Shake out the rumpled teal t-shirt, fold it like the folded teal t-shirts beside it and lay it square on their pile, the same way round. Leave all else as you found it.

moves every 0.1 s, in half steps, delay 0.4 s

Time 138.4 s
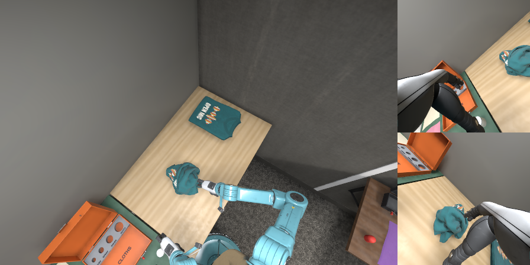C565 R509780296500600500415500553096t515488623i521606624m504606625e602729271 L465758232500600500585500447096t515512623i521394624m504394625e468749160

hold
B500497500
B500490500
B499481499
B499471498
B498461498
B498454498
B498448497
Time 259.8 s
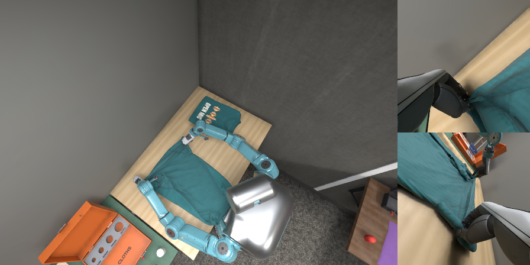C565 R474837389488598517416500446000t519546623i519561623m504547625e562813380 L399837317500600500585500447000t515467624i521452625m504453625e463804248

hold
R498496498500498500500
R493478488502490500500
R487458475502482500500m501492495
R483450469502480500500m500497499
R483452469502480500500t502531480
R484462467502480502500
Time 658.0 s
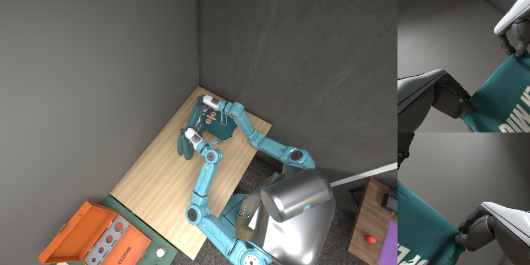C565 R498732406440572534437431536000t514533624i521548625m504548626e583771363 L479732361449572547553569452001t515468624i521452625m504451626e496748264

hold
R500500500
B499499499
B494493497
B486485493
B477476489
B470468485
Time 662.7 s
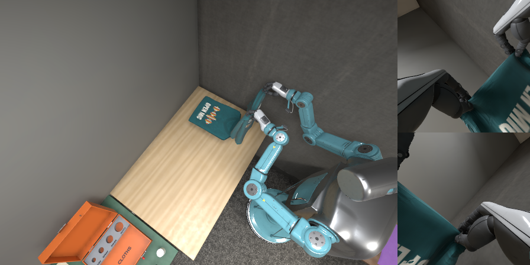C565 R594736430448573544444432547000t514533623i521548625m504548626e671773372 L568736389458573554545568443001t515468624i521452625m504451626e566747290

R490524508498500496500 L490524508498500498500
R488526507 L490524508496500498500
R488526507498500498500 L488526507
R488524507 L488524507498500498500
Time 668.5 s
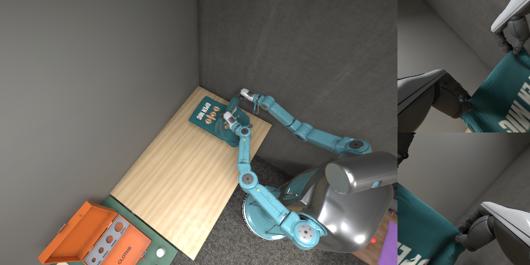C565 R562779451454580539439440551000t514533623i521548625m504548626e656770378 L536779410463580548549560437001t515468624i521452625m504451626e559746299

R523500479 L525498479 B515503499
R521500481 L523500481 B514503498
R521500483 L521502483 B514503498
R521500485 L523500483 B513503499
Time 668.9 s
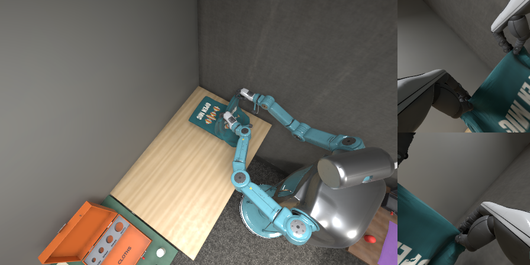C565 R562779451454580539439440551000t514533623i521548625m504548626e656775380 L536779410463580548549560437001t515468624i521452625m504451626e550747301

R519502487 L519500485500498500500 B512502499
R517500487500498500500 L517500485 B511502499
R517500489 L517500487e494498496 B509502499
R513498489 L513500489 B507502500
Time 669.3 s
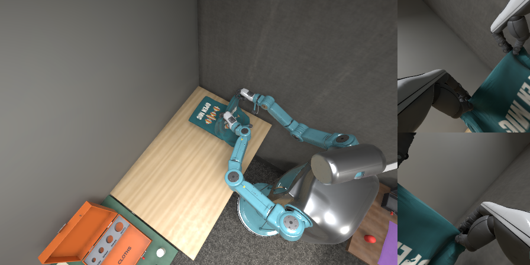C565 R562778451454580539439439551000t514533623i521548625m504548626e655779381 L536779411463580548549560437001t515468624i521452625m504451626e543749302

R510500490 L510498492 B506501500
R508500494 L508500494 B505501499
R504500498 L506500496 B504501499
R502498498
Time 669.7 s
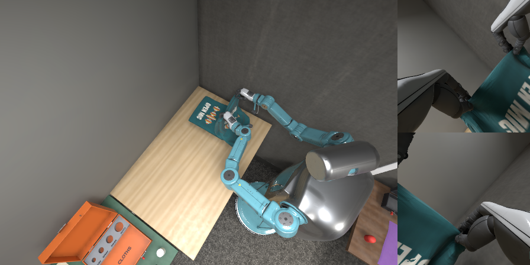C565 R562779451454580539439440551000t514533623i521548625m504548626e655781383 L536779410463580548549560437001t515468624i521452625m504451626e538750304

hold
hold
hold
hold
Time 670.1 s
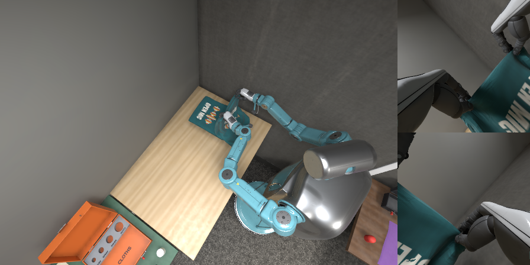C565 R562779451454580539439440551000t514533623i521548625m504548626e655782383 L536779411463580548549560437001t515468624i521452625m504451626e535750305

hold
hold
hold
hold
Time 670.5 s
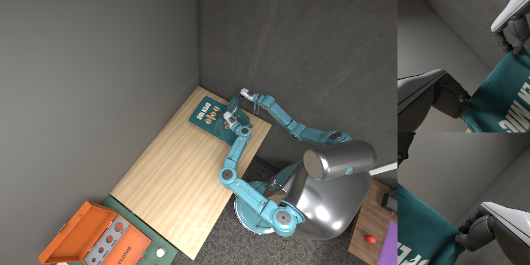C565 R562778451454580539439440551000t514533623i521548625m504548626e655782383 L536779410463580548549560437001t515468624i521452625m504451626e535750305

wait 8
R488508507 L488508507
R475518517498500498500 L475518517498500498500
R471522521 L471522521
R471522519498500498500 L473520521
R471520519 L473520519498500500500
R471520519 L471520519
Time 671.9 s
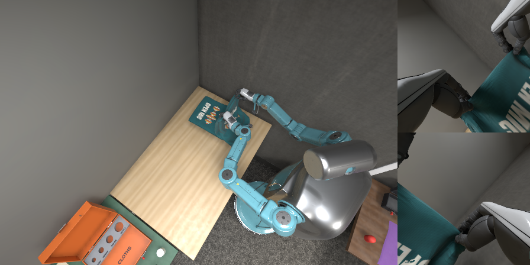C565 R561779452454580539439440551000t514533623i521548625m504548626e654781383 L535779411463580547549560437001t515468624i521452625m504451626e535750305

R471522521498500498500 L471520519498500498500
R473520519 L471520519498500498500
R475518517 L473518517
R477518517500500498500 L475518515
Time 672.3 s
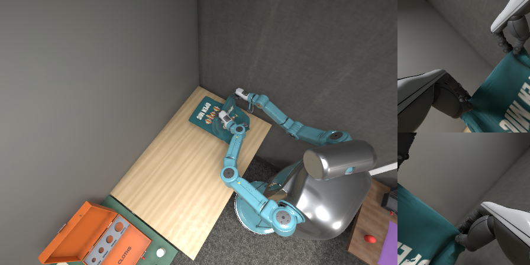C565 R555784456455581538438441552000t514533623i521548625m504548626e648778385 L528784415464581546550559436001t515468624i521452625m504451626e538750307

R477518515 L477518515498502498500
R477516515 L477518515
R477518515498502500500 L477516515
R479516515 L479516513
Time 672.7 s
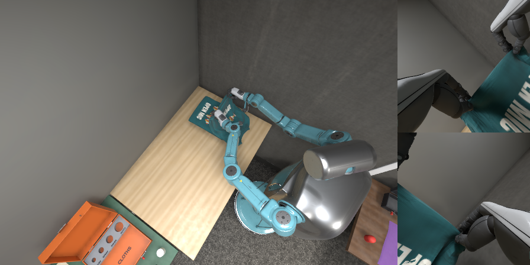C565 R549788460456582537437443553000t514533623i521548625m504548626e643774387 L522788419465582545551557436001t515468624i521452625m504451626e542750310

R488510507 L488510507
hold
L500500500
hold
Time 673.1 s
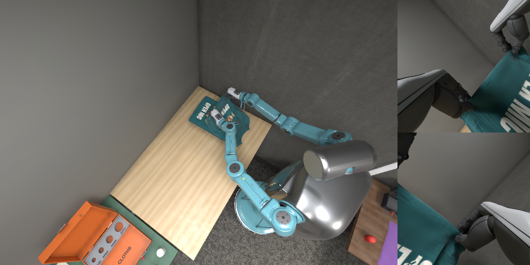C565 R543793464457583536437444553000t514533623i521548625m504548626e635768389 L517793423466583544551556435001t515468624i521452625m504451626e548750315

R500500502500500498500
hold
hold
hold
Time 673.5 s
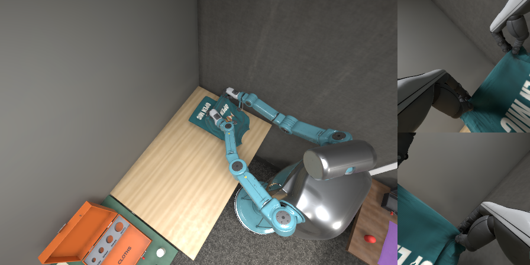C565 R542793464457583536437444553000t514533623i521548625m504548626e635768389 L516794424466583545551556435001t515468624i521452625m504451626e549749315

hold
R502500498 L502498498 B501500500
R504500494 L504498494 B503501499
R508500490500498500500 L506500490498498500500 B506501498
R511502488 L509502486 B509502498
R511502486 L513502485e477502485 B510502498
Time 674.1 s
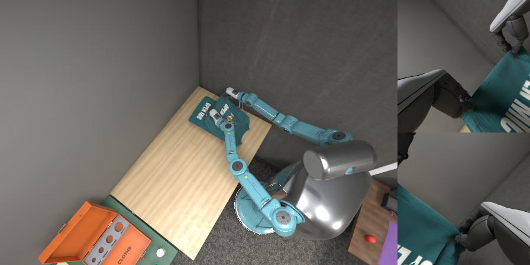C565 R542794464458583536436444553000t514533623i521548625m504548626e635767389 L516794424466583545551556435001t515468624i521452625m504451626e549749315

R513502483 L515502483 B511502498
R515498481 L517500479 B513503497
R517500481500498500500 L519500479500498500500 B514503497
R517500481 L519500479 B514503497
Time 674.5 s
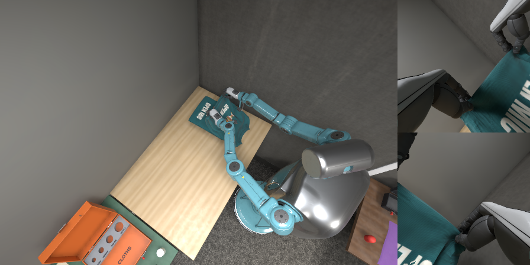C565 R543793464457583536436444553000t514533623i521548625m504548626e635770390 L516793424465583544551556435001t515468624i521452625m504451626e544750315

R519500479 L519500477 B515503497
R519500479 L519500477500498500500 B515503496
R515502481500498500500 L517500479 B514503497
R515500483 L517500481 B512503497
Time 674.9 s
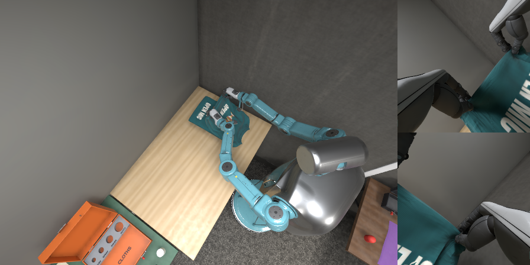C565 R542793464458583536436444553000t514533623i521548625m504548626e635774390 L516794423466583544551556434001t515468624i521452625m504451626e535752315

R515498483 L517500481 B511502497
R513500485 L515500485e490500494 B510502498
R510500490500498500500 L511500488 B508502499
R506500492 L506500492 B506501499
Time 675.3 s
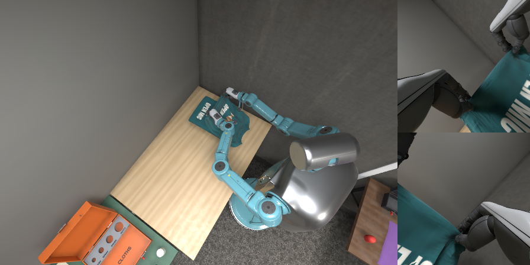C565 R542794464458583536437444553000t514533623i521548625m504548626e636779391 L516794424465583544551556435001t515468624i521452625m504451626e527754316

R504498494 L506498492500498500500 B504500499
hold
R502500500
hold
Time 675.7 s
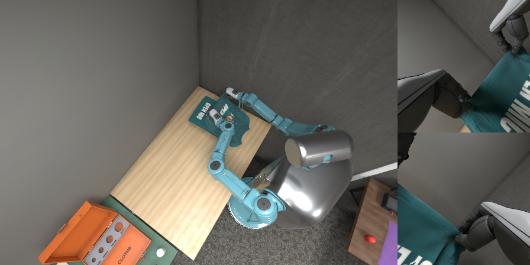C565 R542794464457583536436444553000t514533623i521548625m504548626e636781392 L516794424466583544551556434001t515468624i521452625m504451626e521755317

hold
hold
hold
hold
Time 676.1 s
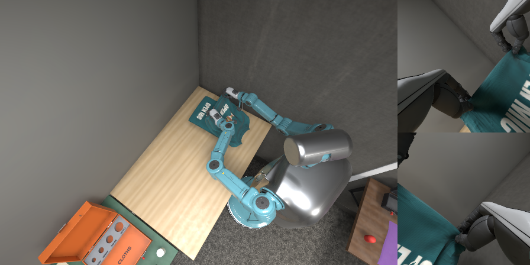C565 R543794464457583536436444553000t514533623i521548625m504548626e636781393 L516794424465583544551556435001t515468624i521452625m504451626e520755318

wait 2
R488510507496500496500 L488510507494500496500
R475518517492500490500 L475520517490500492500
R469522521491500488500 L469524521488500489500
R471524521488500489500 L469524521488500491500
R471524519488500489500 L471522521488502491500
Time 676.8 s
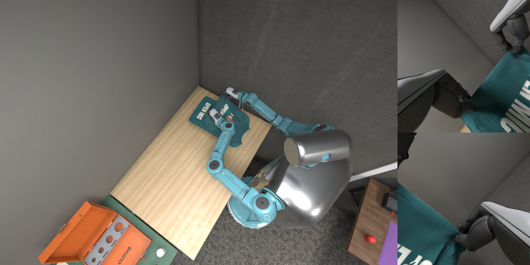C565 R542794464458583536436445553000t514533623i521548625m504548626e636781393 L516794424466583543551555434001t515468624i521452625m504451626e520755318

R473522519490500490500 L473520519488502491500
R481512511494500492500 L483512511492500494500
R494504504
hold
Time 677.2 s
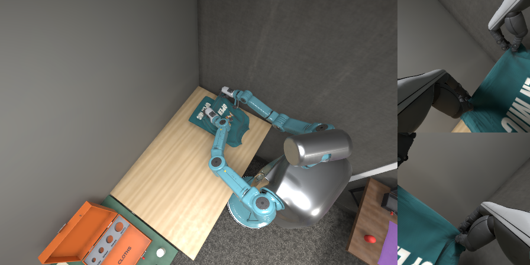C565 R536799468465589529432454557000t514533624i521548625m504547626e628775397 L510799428472589536555546430001t515468624i521452625m504451626e523753322

L500500500
hold
hold
hold
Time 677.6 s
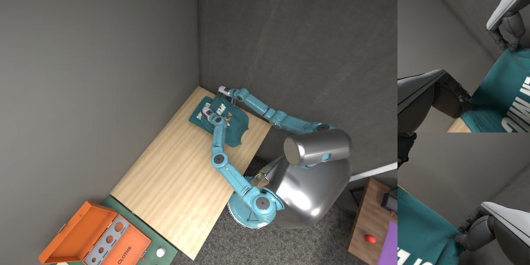C565 R533802470469592526430460559000t514533624i521548625m504547626e622770399 L507801430475591532556540428001t515468624i521452625m504451626e527751325

R500498500
L500498498
Re502514502 Le488504497
R500498500e502524504 Le482510499
Re502530504 Le480516499
Re502532506 Le478518499
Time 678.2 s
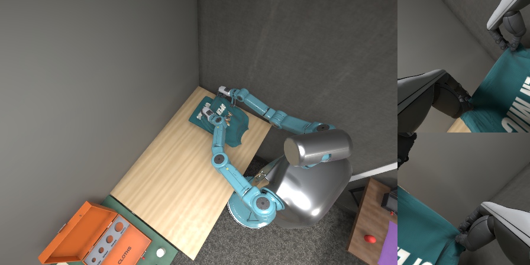C565 R533801470469591526430460559000t514533624i521548625m504547626e622770399 L507801430475591532556541428001t515468624i521452625m504451626e527751325

R500496500e502536508 L500496500e476522499
Re502540510 Le474524499
Re499542512 Le474526501
Re499542512 Le474528501
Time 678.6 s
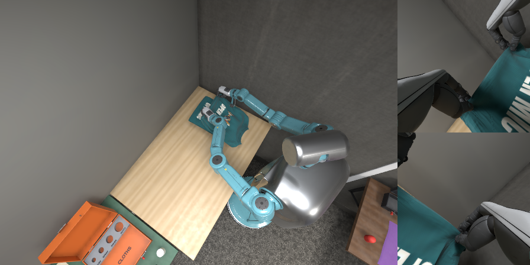C565 R533801470469591526430460559000t514533624i521548625m504547626e622776400 L507801430475591532556541428001t515468624i521452625m504451626e523754325

Re497540514 Le476526503
Re497540514 Le478526503
R500500500e495538514 L500500500e480526503
Re495534512 L500500500e482522503
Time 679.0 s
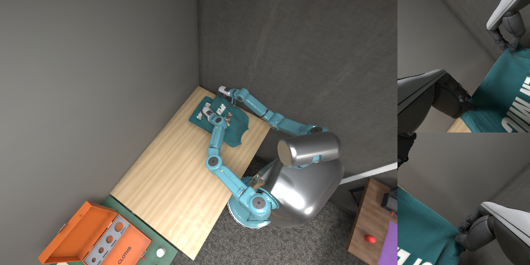C565 R533801470469591526430460559000t514533624i521548625m504547626e622782402 L507801430475591532556541428001t515468624i521452625m504451626e519759324

R500500500e495528512 Le484520503
R500502500e496524510 L500502500e486518503
Re496520508 Le490514504
hold
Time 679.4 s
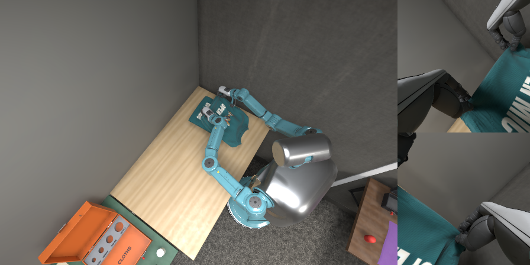C565 R533801470469591526430460559000t514533624i521548625m504547626e621792406 L507801430475591532556541428001t515468624i521452625m504451626e513766325

L500500500
hold
hold
hold
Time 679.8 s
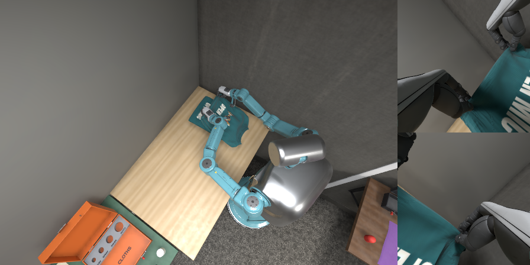C565 R533801470469591526430460559000t514533624i521548625m504547626e621797407 L507801430475591532556541428001t515468624i521452625m504451626e511769326

hold
hold
hold
hold
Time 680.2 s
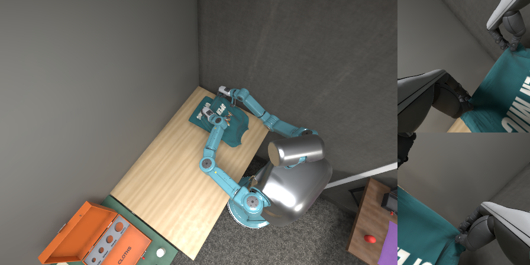C565 R534801470469591526430459559000t514533624i521548625m504547626e621796407 L507801430475591532556541428001t515468624i521452625m504451626e511768326

hold
Re500506504 L500498500e496504500
R500498500 Le494508502
Re496516508 L498498500e490510502
Re494520510 Le488514503
Re493526512 Le486518505
Re491528516 Le484522507
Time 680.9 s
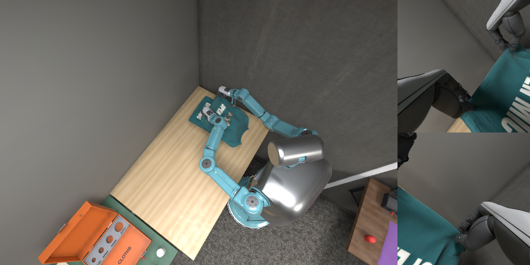C565 R534802470469591526430460559000t514533624i521548625m504547626e621797407 L507801430475591532556541428001t515468624i521452625m504451626e510769326

Re489530518 L500498500e484522507
Re489528518 Le484522507
Re489526516 L500498500e486520507
R500500500e491522512 L500502500e490518508
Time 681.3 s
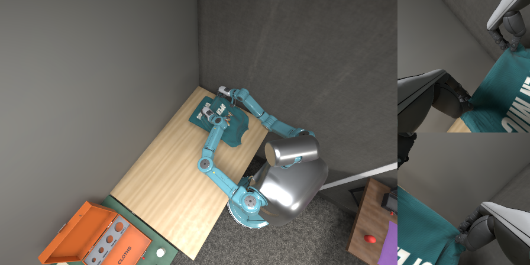C565 R533801470469591526430460559000t514533624i521548625m504547626e619801409 L507801430475591532556541428001t515468624i521452625m504451626e508772327

R500502500e494516510 Le492514506
L500502500
L500500500
hold
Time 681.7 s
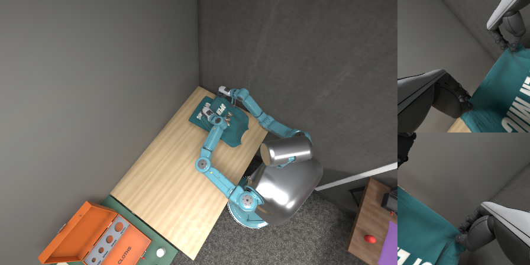C565 R533801470469591526430459559000t514533624i521548625m504547626e617807413 L507801430475591532556541428001t515468624i521452625m504451626e505777329

hold
hold
hold
hold
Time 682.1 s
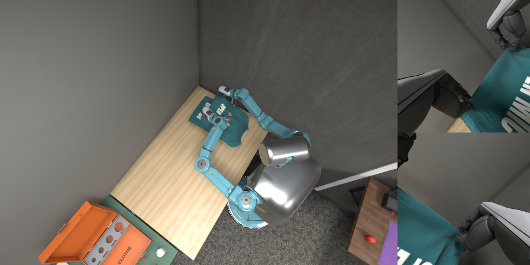C565 R534801470469591526430459559000t514533624i521548625m504547626e616809414 L507801430475591532556541428001t515468624i521452625m504451626e504778329

R490510508 L492510506
R481520513 L483520511498500500500
R479522515498500498500 L479524513
R479522513 L479522513498500498500
R479522513 L477522513
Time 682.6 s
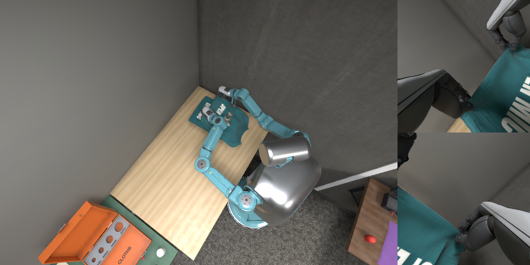C565 R534801470469591526430460559000t514533624i521548625m504547626e616809414 L507801430475591532556541428001t515468624i521452625m504451626e504778329

R479522515500502498500 L477524513498500498500
R479522515e492486508 L479524513
R479522513498500500500e497484512 L479522513498502498500
R481522513498500500500e496486510 L481522513
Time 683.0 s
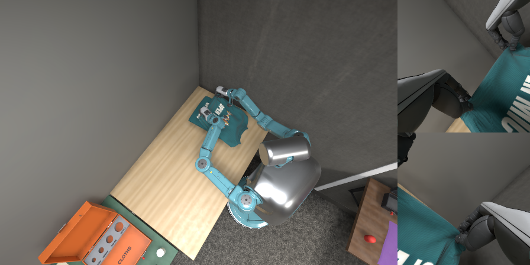C565 R529806473470592525429461559000t514533624i521548625m504547626e613808414 L502806433476592531557539428001t515468624i521452625m504451626e505780330

R483522513498500498500 L481520511498500500500
R483522511 L481522511
R481522511e490484504 L483522511498500498500
R481524511498500498500e494480508 L483522511
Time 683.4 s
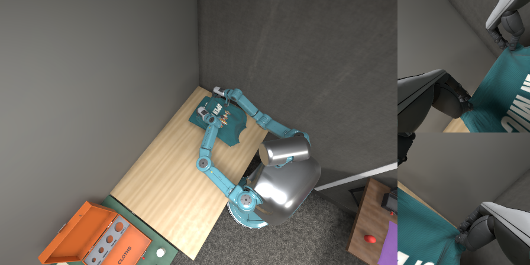C565 R525811476471593525429462560000t514533624i521548625m504547626e612805415 L499811435477593530557537427001t515468624i521452625m504452626e506781331

R483522513 L481522511498500498500
R483522511 L483524511
R483520511500500498500 L483522511
R485522511498500498500 L484522509498500500500
